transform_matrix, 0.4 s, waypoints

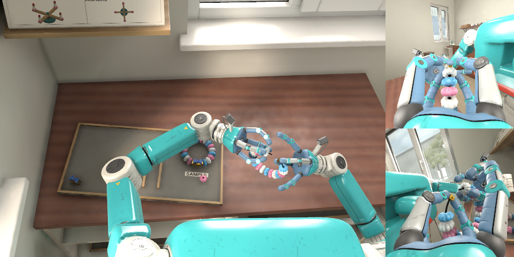R 343 -104 224, -16 89 42, 38 45 -81, 6, tips 0 -9 123, 76 0 122, 0 10 123, -76 0 122. L 371 -61 239, -55 -80 22, -52 54 66, 35, tips 0 24 123, 24 0 122, 0 -24 123, -23 0 122. Base. Camera -138 196 1080, 57 -5 -82, -3 -100 4
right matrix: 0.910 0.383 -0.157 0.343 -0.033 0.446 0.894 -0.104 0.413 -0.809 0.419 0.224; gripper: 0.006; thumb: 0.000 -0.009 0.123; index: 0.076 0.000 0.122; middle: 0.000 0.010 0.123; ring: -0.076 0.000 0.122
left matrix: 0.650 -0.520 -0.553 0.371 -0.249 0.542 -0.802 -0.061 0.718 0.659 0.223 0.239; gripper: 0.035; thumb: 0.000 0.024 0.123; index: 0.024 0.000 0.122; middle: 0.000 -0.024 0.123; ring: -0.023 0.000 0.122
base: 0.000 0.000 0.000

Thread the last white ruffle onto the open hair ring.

right matrix: 0.910 0.384 -0.158 0.343 -0.033 0.446 0.894 -0.104 0.413 -0.809 0.419 0.224; gripper: 0.000; thumb: 0.000 -0.003 0.119; index: 0.075 0.000 0.122; middle: 0.000 0.001 0.118; ring: -0.075 0.000 0.122
left matrix: 0.535 -0.674 -0.509 0.399 -0.488 0.245 -0.838 -0.008 0.690 0.697 -0.198 0.248; gripper: 0.021; thumb: 0.000 0.018 0.121; index: 0.017 0.000 0.120; middle: 0.000 -0.015 0.120; ring: -0.016 0.000 0.120
